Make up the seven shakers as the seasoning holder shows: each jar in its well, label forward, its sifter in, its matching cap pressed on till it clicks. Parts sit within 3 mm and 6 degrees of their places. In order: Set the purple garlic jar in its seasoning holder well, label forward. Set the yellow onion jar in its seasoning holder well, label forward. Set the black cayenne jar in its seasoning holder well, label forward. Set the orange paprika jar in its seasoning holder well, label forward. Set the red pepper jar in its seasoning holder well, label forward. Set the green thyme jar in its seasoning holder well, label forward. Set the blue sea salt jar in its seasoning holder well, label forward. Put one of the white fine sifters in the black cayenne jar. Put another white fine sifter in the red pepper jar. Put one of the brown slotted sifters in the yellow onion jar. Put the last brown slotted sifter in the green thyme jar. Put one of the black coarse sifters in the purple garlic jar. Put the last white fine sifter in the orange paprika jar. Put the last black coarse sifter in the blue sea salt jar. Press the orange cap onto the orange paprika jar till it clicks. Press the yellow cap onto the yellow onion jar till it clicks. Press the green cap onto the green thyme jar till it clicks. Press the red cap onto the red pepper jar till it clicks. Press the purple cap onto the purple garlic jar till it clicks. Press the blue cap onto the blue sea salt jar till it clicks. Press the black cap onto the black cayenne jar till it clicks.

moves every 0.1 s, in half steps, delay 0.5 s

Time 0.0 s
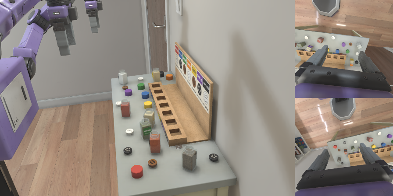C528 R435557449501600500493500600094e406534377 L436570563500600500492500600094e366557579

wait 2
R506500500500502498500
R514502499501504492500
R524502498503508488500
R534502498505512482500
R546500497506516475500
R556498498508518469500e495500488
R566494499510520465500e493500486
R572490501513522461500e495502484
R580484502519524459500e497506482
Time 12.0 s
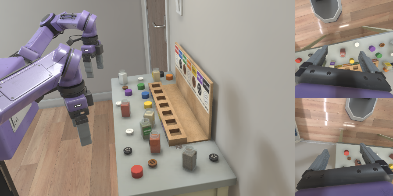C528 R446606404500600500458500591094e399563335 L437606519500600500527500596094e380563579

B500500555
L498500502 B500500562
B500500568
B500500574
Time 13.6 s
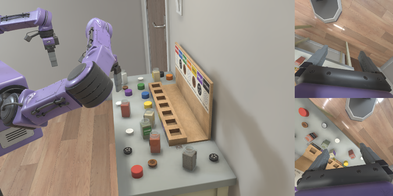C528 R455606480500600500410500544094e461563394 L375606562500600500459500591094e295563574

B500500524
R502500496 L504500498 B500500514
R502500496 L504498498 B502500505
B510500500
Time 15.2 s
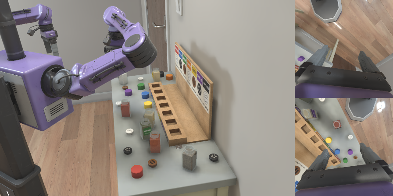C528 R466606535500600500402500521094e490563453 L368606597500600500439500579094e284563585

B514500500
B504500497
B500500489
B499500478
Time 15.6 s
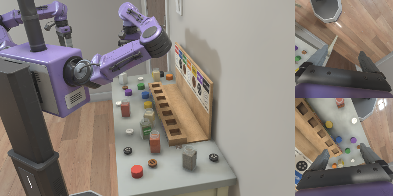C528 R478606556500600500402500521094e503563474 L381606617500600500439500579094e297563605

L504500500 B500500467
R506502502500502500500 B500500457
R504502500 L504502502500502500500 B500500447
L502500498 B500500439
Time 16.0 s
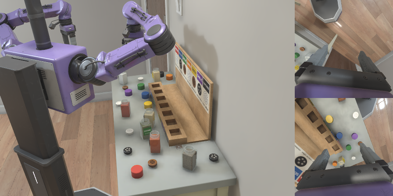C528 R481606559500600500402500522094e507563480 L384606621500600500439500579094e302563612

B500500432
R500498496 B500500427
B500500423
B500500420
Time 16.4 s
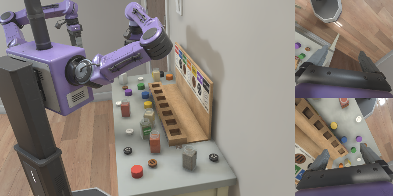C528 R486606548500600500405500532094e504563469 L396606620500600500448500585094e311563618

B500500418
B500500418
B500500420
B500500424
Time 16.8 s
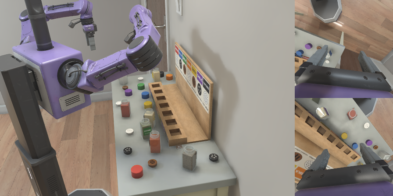C528 R491606525500600500414500551094e494563446 L419606614500600500467500594094e334563630

B500500429
B500500435
B500500441
B500500450
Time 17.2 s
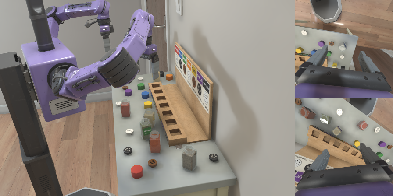C528 R492606498500600500429500570094e476563420 L443606602500600500491500600094e364563638

R500500502 B500500460
B500500470
R500500504 L498500504 B500500481
B500500491
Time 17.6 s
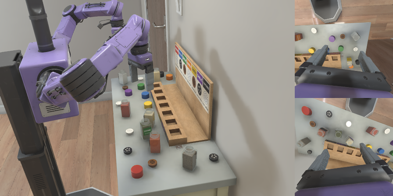C528 R488606476500600500445500583094e455563402 L461606588500600500511500599094e392563638

hold
hold
hold
R500500500
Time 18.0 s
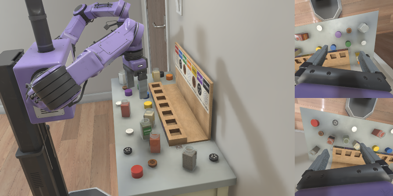C528 R484606464500600500454500589094e441563394 L469606578500600500522500598094e408563636

hold
hold
R503500508500506500500 L515496511500496500500
R505502518500514500500 L532496524500490500500
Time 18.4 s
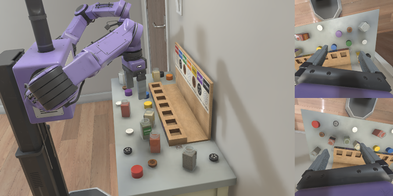C528 R483606464500600500455500589094e439563393 L469606578500600500523500597094e410563635

R512514531500524500500 L557514542500480500500
R515528543500532500500 L576538557500474500500
R517542549500538500500 L587560566500470500500
R520548553500542500464 L589568570500470500464e536528499
R520552553500542500500 L585576566500470498500
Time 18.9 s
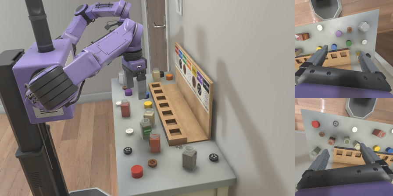C528 R483606464500600500456500590094e439563393 L470606578500600500522500597094e410563635

R518554551500542500500e539490543 L583580562500470498500
R518560551500542500500e541496543 L578584559502472498500
R518564551502542500500e541500545 L572584553502476498500
R520570551502540498500e541502547 L553574540502482498500
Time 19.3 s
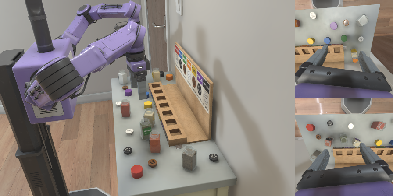C528 R486610471500600500473500596094e444559398 L482611587500600500508500600094e414564635

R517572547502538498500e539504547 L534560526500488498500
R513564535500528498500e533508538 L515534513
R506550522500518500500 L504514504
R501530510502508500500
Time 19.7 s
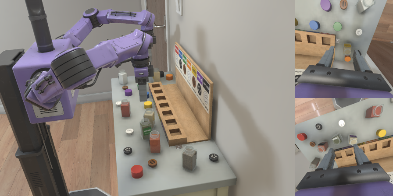C528 R489620480499600499500501600058e451556407 L497625599499600500489500599058e421569634

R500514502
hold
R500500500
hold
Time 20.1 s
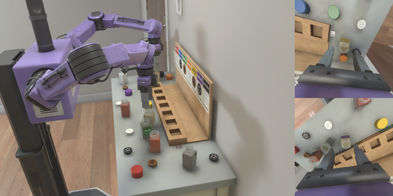C528 R493633489500600499523501597058e458557415 L505637605499600500481500598058e426573632

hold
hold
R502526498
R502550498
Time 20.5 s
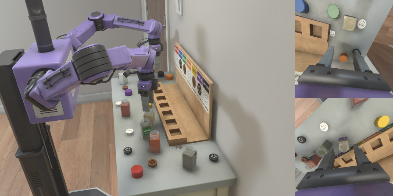C528 R493637490500600500527500596058e460558417 L505637605500600500480500598058e426573632

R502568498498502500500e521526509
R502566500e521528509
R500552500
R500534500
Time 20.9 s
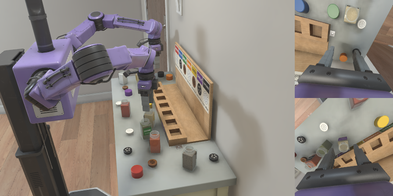C528 R493637490500600500526500596058e460558417 L505637605500600500480500598058e426573632

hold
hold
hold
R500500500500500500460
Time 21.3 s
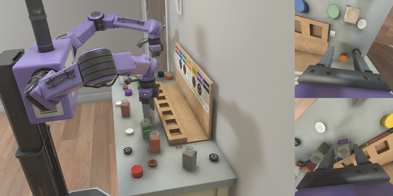C528 R493647490500600499527501596058e463562418 L505637605500600500480500598058e426573632

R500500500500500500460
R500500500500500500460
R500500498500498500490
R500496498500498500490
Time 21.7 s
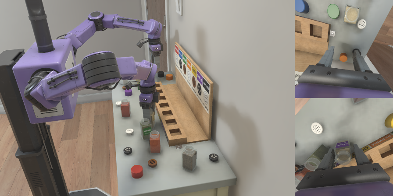C528 R493652490500600500527500596058e464563419 L505637605500600500480500598058e426573632

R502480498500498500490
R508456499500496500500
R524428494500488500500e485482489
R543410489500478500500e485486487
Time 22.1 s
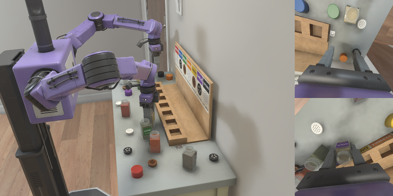C528 R493652490500600500527500596045e464563419 L505637605500600500480500598058e426573632

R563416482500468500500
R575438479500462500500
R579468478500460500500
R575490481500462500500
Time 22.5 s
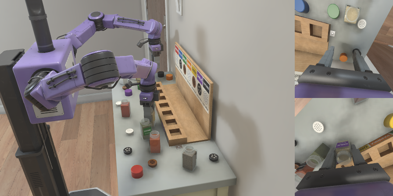C528 R494648490500600500526500597045e463562418 L505637605500600500480500598058e426573632

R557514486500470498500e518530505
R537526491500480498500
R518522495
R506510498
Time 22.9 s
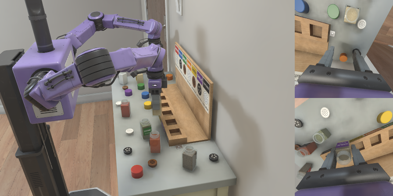C528 R504634487500600500508500600045e462561417 L505637605500600500480500598058e426573632

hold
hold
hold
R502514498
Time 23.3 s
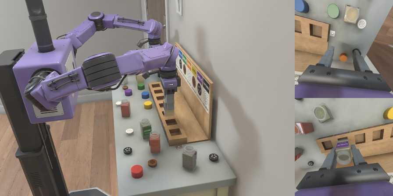C528 R515635484500600499488500599045e465565418 L505637605500600500480500598058e426573632

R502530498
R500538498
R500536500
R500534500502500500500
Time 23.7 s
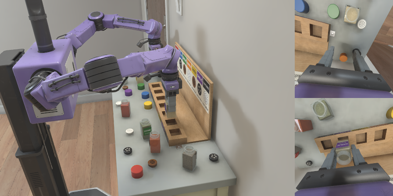C528 R516636484500600499487501599045e465566419 L505637605500600500480500598058e426573632

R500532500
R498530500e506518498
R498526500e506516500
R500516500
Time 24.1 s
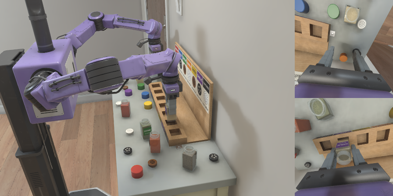C528 R516641484500600499487501599045e466567419 L505637605500600500480500598058e426573632

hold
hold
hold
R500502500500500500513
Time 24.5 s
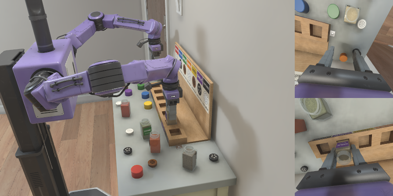C528 R516647484500600500487500599045e467570419 L505637605500600500480500598058e426573632

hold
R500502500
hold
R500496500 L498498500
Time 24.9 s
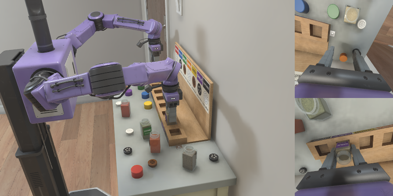C528 R516649484500600500487500599045e467571419 L505637605500600500480500598058e426573632

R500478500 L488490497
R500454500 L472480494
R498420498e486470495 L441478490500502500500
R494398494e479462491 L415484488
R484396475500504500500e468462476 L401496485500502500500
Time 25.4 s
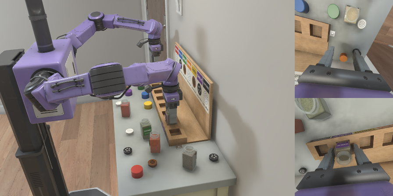C528 R516649484500600500487500599058e468571419 L505637605500600500480500598058e426573632

R475410454500508500500e457466459 L403506483
R460440423500514500500e443480434 L425518485500502502500
R451466401500516502500e434498416 L453520489
R446496388498518502500e427520407 L477516494
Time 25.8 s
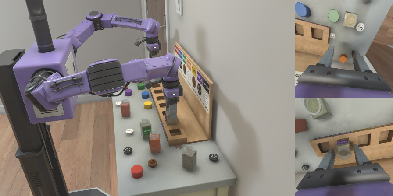C528 R516642484500600500487500599058e466568418 L500634604500600500481500598058e422573634

R444518386498520502500e425540407
R447544395498520502500
R452558409500516502500
R468562438500510502500
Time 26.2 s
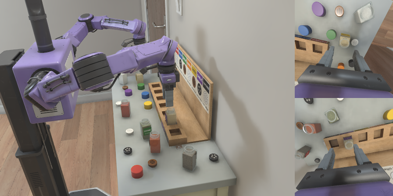C528 R512625476501600500491500600058e459562411 L483635601501600500482500598058e409577640

R481556463498506500500
R491536487
L500502502
hold
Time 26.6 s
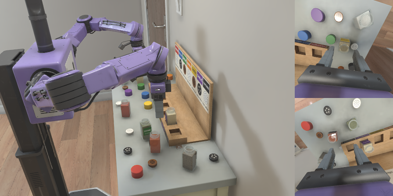C528 R502626456501600500503500600058e445568394 L481637600500600500482500598058e407578641

R500500500
hold
L500504500
L500526500
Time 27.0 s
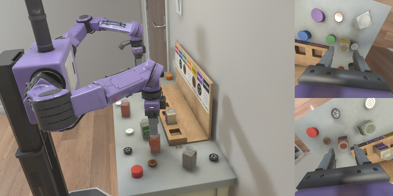C528 R498636448500600500508500600058e439575388 L481637600500600500482500598058e407578641

L500550500500498500500
L500566500
L500564500
L500550500
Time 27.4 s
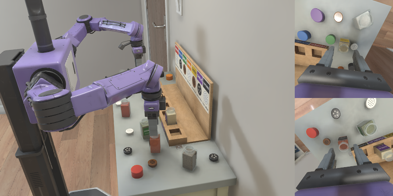C528 R497637448500600500508500600058e439575388 L480637600500600500482500598058e407578641

L500532500
L500516500
hold
hold
